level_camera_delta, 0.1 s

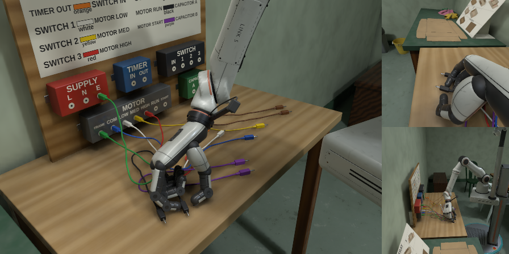R -27 499 538, 17 88 -45, -93 0 -36, 9, tips 25 44 154, 25 89 156, 9 62 105, -14 57 94, -31 55 85. Base. Camera 497, -2 48 88, 100 4 0

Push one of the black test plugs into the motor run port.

R501503500500500500494t499504500i500496500m500501500l500500500 B500500500
